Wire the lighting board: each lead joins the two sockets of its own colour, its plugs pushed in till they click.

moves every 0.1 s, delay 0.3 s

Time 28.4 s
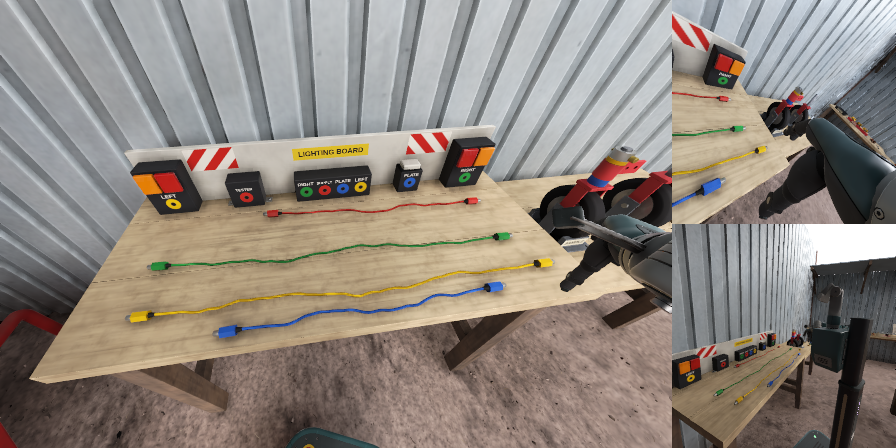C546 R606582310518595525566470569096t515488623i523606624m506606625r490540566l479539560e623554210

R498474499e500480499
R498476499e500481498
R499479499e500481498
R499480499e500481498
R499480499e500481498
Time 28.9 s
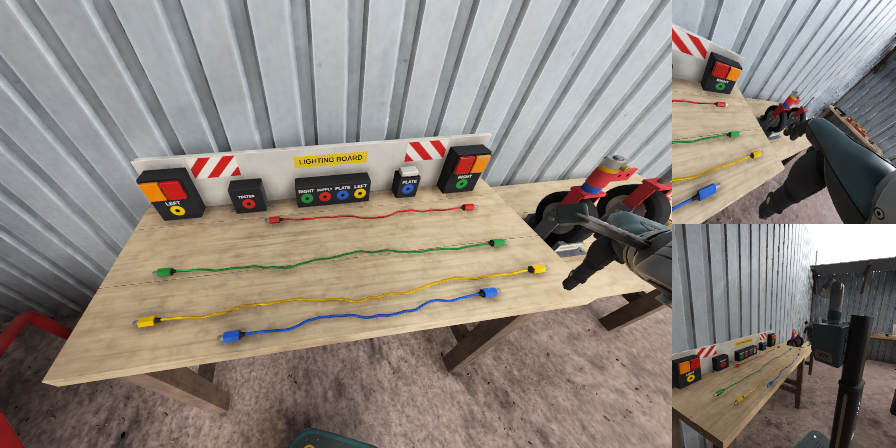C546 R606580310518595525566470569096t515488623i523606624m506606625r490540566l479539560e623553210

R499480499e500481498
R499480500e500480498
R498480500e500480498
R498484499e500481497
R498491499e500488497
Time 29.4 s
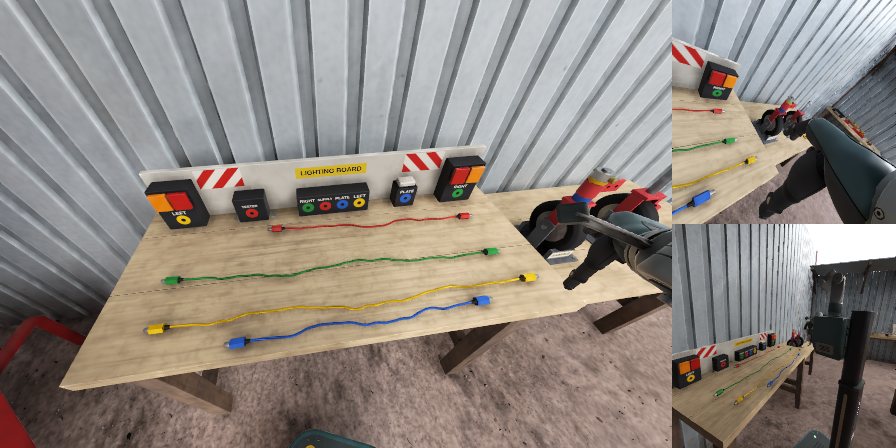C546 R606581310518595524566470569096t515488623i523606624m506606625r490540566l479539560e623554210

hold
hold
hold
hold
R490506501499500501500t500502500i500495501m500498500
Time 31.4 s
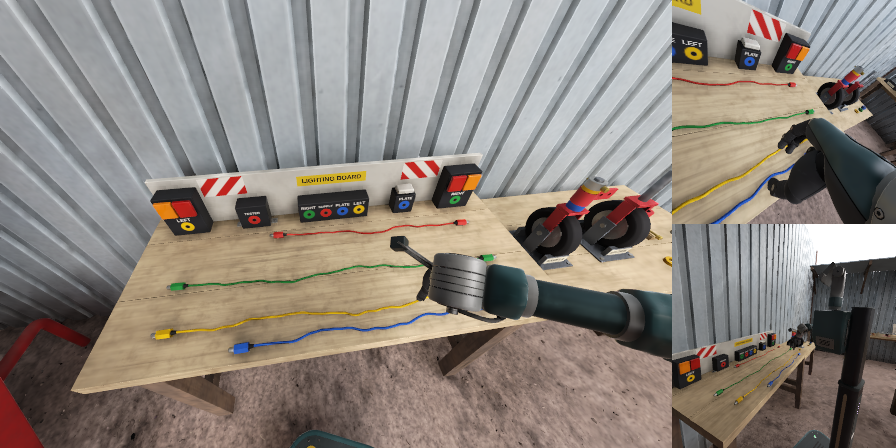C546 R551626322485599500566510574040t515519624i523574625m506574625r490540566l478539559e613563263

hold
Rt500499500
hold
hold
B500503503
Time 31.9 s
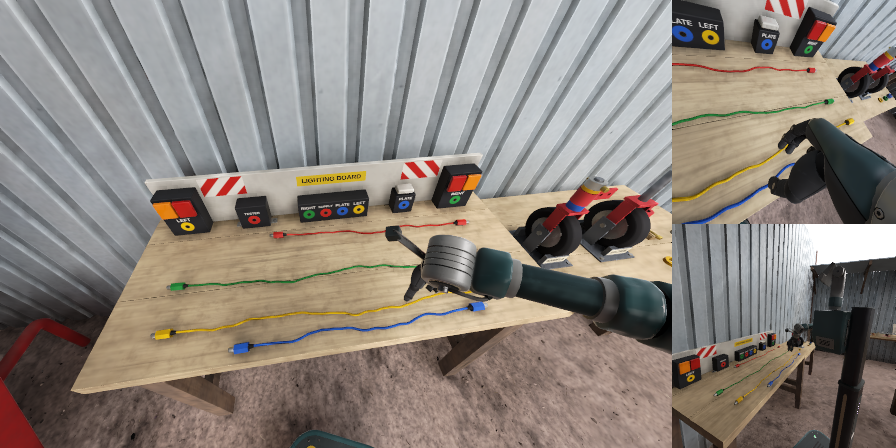C546 R547628322478597493564519575043t515518624i523576625m506576625r490541566l479539560e612564264

B501510512
B502522525
B503534539
B504545550
B504554560
B504561568
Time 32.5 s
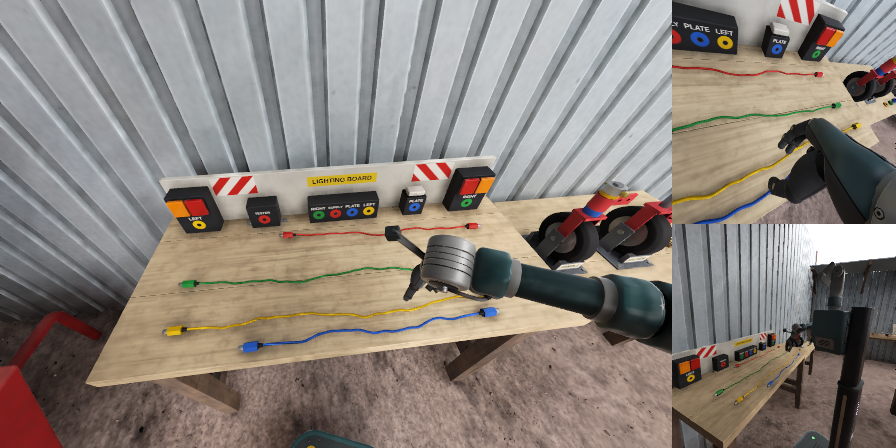C546 R546628323478597493564519575043t515518624i523576625m506576625r490541566l479539560e610564266

B504566574
B504568577
B503568577
B503567576
B503563572
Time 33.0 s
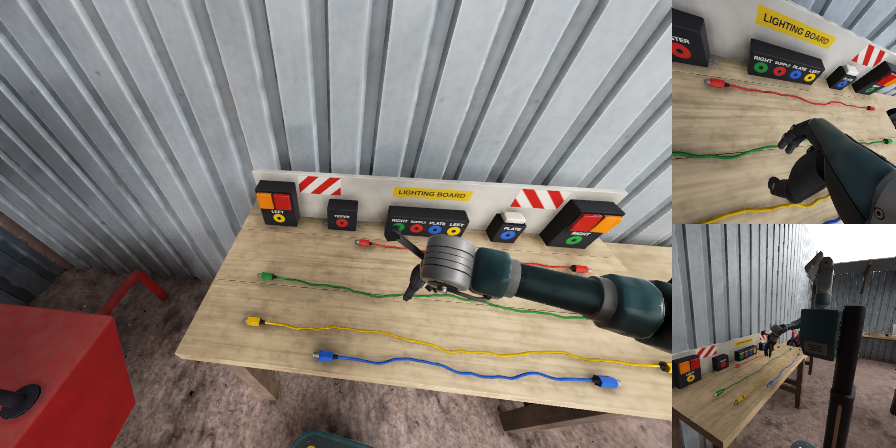C546 R547628322478597493564519575043t515518624i523576625m506576625r490541566l479539560e611564264

B503557565
B503550556
B503541546
B503530534
B502518521
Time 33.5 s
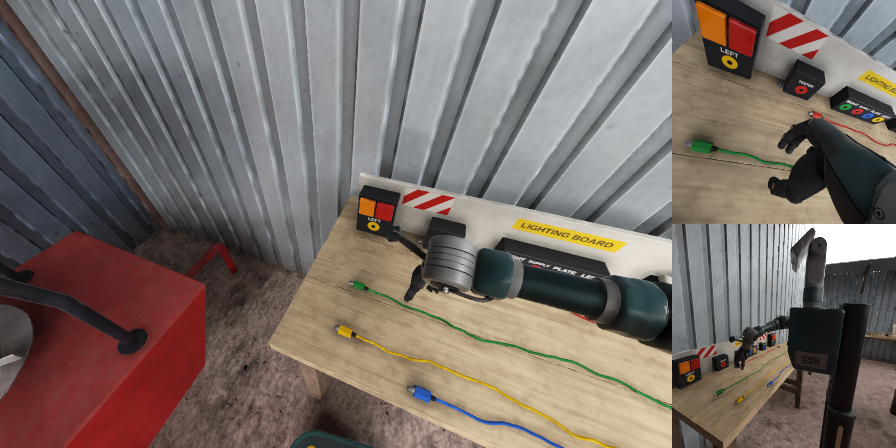C546 R548628322479597493564519575043t515518624i523576625m506576625r490541566l479539560e613564263

hold
hold
hold
hold
hold
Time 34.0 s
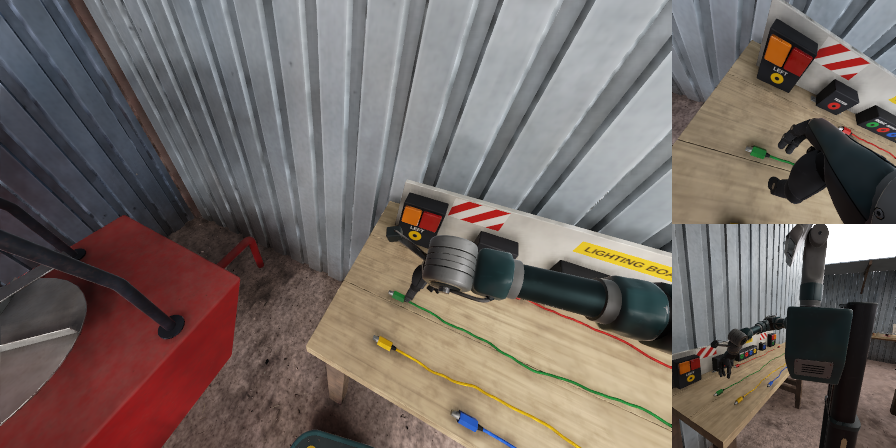C546 R548628322479597493564519575043t515518624i523576625m506576625r490541566l479539560e612564264

R497501501t500501500i500499500 B500500500
R498509503
R498519506500501500500t500508499i500496499m500497499r500500499l500500499
R496526510500502500500t500502500i500498500m500498500r500499500
R495529511500503500500t500504500i500498500m500498500
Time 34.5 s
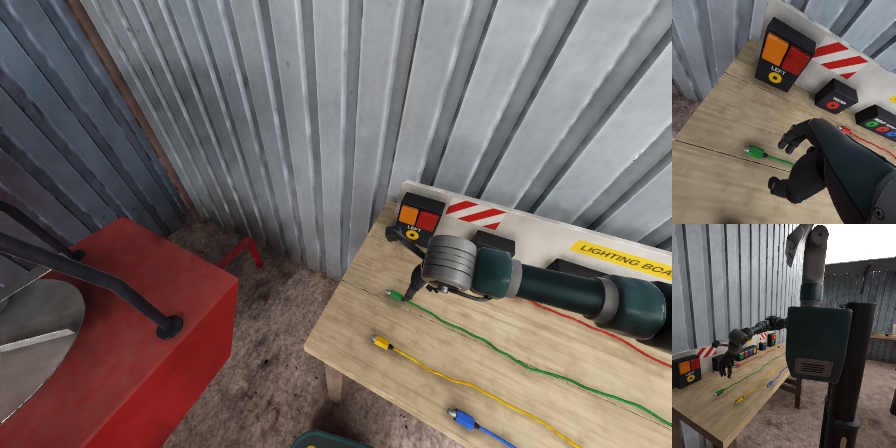C546 R547630323479597493564519575042t515518624i523575625m506576625r490541566l479539560e612565265

R495531510t501512498i500494499m500494499r500500498l501500498
R496530508501502500500t500501500i500499500m500499500r500501500l501500500
R496526505t500508498i500496499m500495499r500501499l500500499
R497520502t499497501i500500501m500499501r500500501l500500501
R498512501t499501501i500494501m500493501l500500501
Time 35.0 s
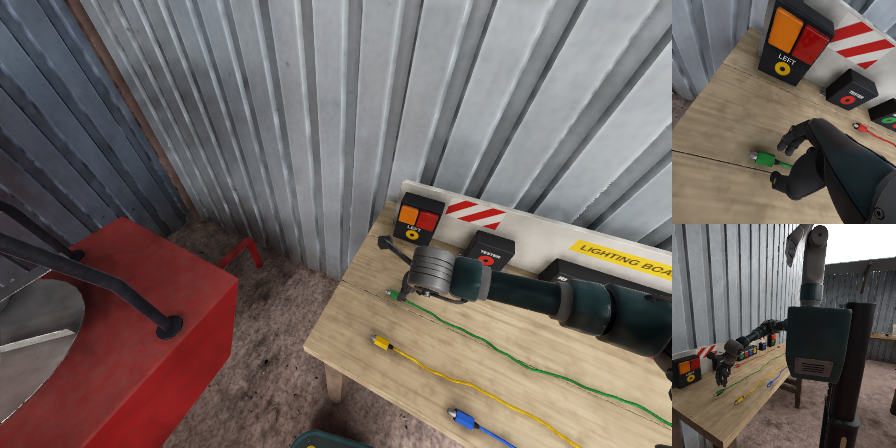C546 R546645328478597494566519572026t516529623i523570625m506571624r490540565l479539558e607573269

R499505500m500497501
Rt500503501i500495500m500497501
R498503498t500504500i500496500m500497501
Rt501505499i500496499m500498500
Rt501514496i499492498m500495499r500500498l500501498
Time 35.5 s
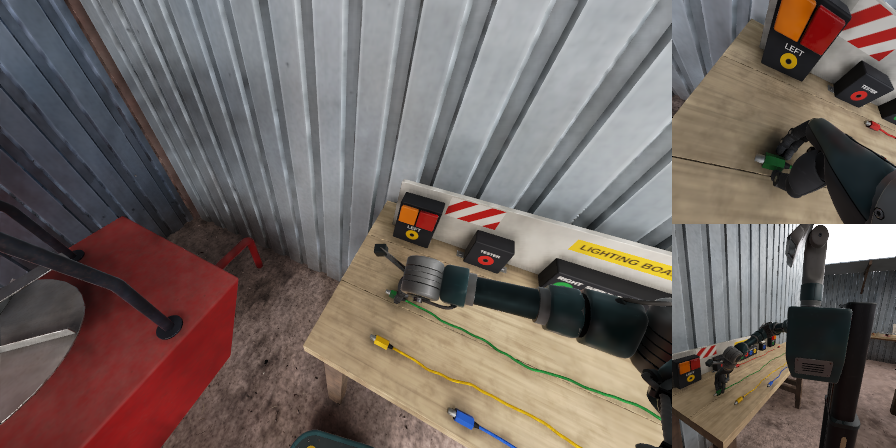C546 R545650330478598495567519572020t515529624i524564626m506565624r490540566l479539559e605576270

Rt502522492i498488496m500492497r500500497l501500497
Rt503523491i498488496m500492497l501500497
Rt503524491i498486495m500491496r500500497l501500498
Rr500500497l500500498
Rl500500498
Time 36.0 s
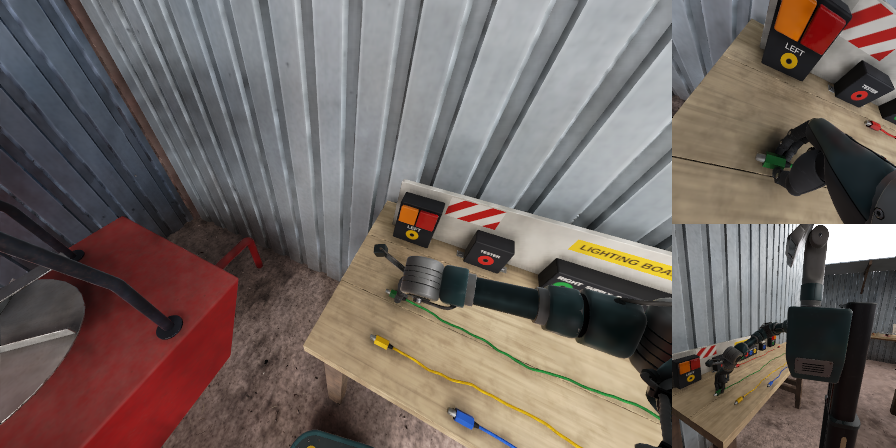C546 R545650330478598495567518572013t515533624i524562625m506560624r491540563l479539557e605576270

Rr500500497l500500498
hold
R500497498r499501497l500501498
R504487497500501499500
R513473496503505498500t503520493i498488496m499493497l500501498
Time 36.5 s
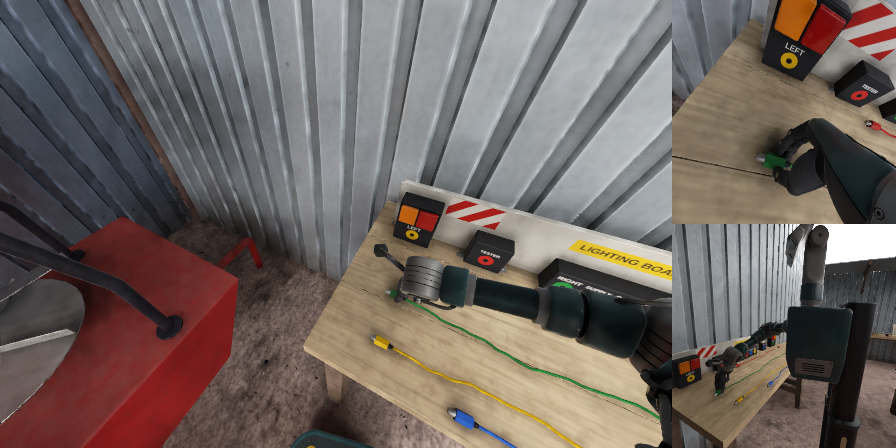C546 R545651330478597495567519572013t515533624i524562625m507560624r491540559l479539554e605576270

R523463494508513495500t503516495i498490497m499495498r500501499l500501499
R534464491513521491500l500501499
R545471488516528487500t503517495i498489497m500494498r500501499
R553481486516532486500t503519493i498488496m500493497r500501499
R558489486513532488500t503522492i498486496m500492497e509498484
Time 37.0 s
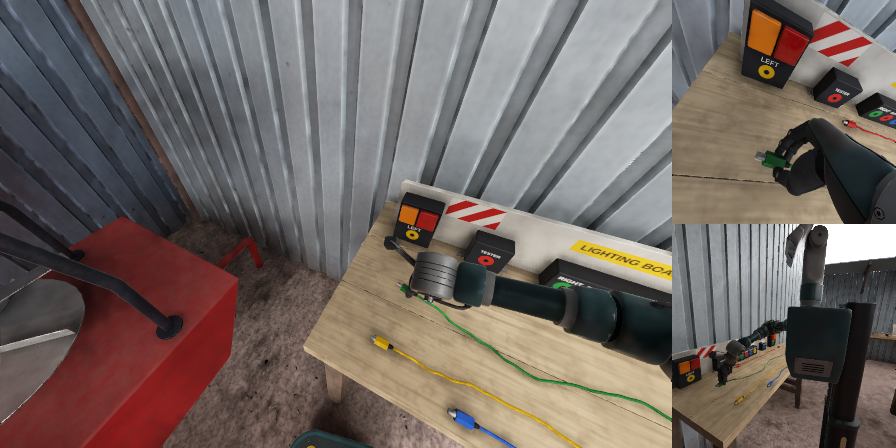C546 R555638328485599508579507561013t515533624i524562625m506560624r490541557l478541551e610571265

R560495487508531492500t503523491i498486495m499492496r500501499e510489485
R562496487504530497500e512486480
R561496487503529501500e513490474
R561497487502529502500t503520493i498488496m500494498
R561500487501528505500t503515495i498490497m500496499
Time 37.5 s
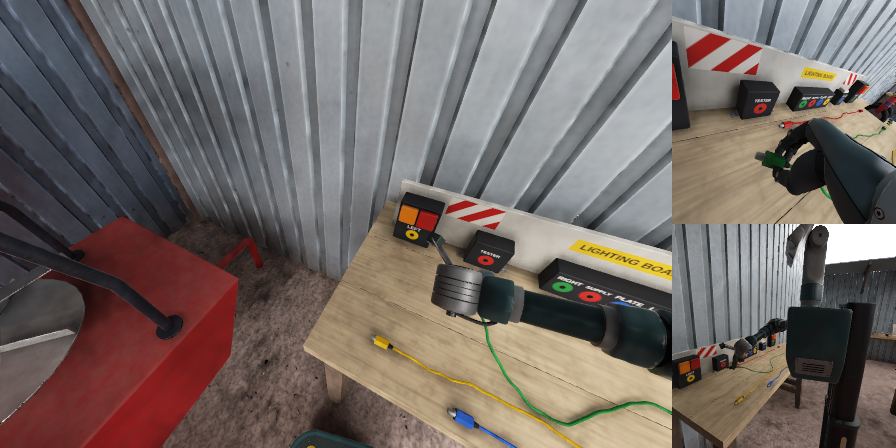C546 R586631321512595527598485509012t515533624i524561626m506559624r490543556l478541551e616567256

R562503487501526509500
R561510485501526511500i498490496m500495498
R558518484501526512500t502517494i498489496
R551522487501523510500t502519493i498487495m500493497
R544521492501517506500t503521492i498486495m499492496
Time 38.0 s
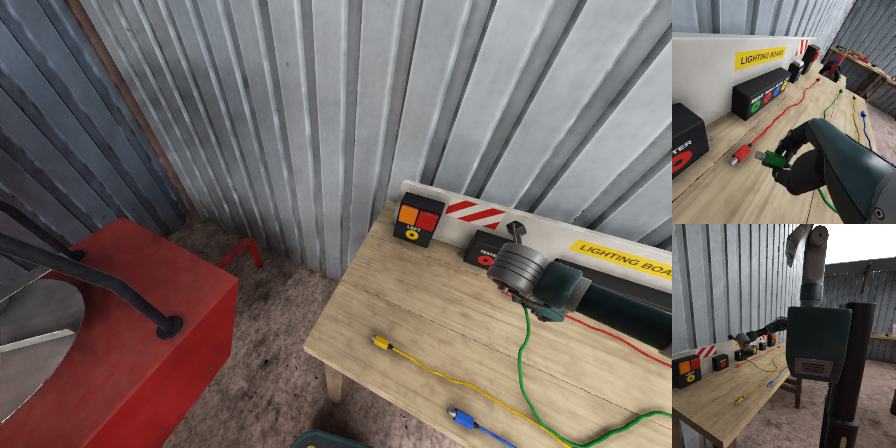C546 R619633314513596523592497461013t515533624i524562626m506560624r490543556l478541551e621565241

R534517498501511503500t503523491i498485495
R524510505
R513504506
R504500504t502515495i498489496m500496498
R499499501500500500500
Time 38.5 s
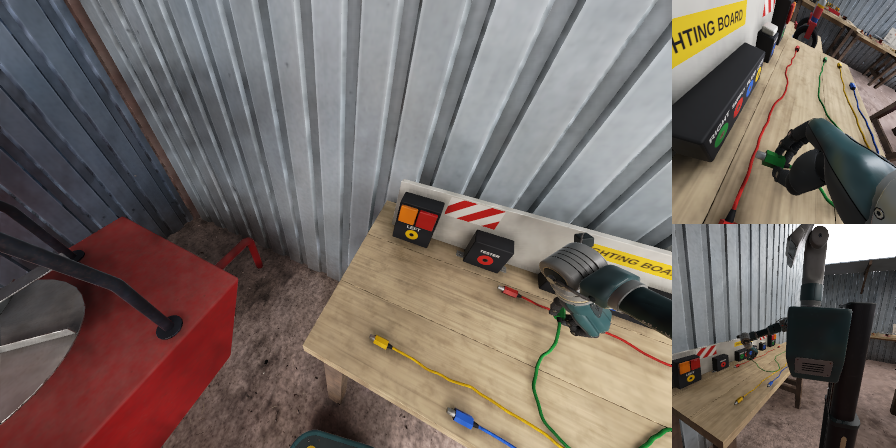C546 R639643310508597522578508437012t515533624i524562626m506559624r490543556l478541551e621566238

hold
hold
hold
R505499508
R510499516
R512499518
